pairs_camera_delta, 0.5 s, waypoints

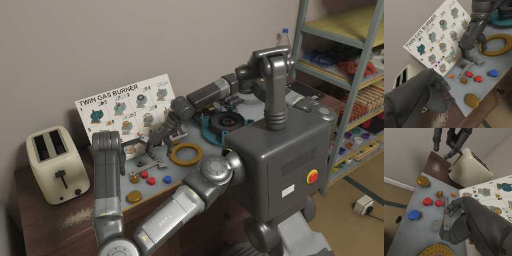R -124 109 1160, 5 81 59, -98 16 -13, 41, tips 15 19 125, 24 75 125, 7 75 125, -10 40 66, -21 40 59. L -238 139 988, 5 81 59, 29 55 -78, 10, tips 15 -29 124, 15 -65 125, 7 -43 74, -10 -40 66, -21 -39 59. Base. Camera 847, -5 -81 -59

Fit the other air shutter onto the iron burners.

R: position x=+2 y=+22 z=+16 rotation rx=+0.0 ry=-0.2 rz=+0.1 grip=-1 thumb thumb_x=+0 thumb_y=+0 thumb_z=+0 little little_x=-1 little_y=+0 little_z=+0 | L: position x=+1 y=+0 z=+1 grip=+1 thumb thumb_x=+0 thumb_y=+0 thumb_z=+0 index index_x=+0 index_y=+0 index_z=+0 middle middle_x=+0 middle_y=+0 middle_z=+0 ring ring_x=+0 ring_y=-1 ring_z=-1 little little_x=+0 little_y=+0 little_z=+0 | base forward=+0 left=+0 turn_left=+0.0
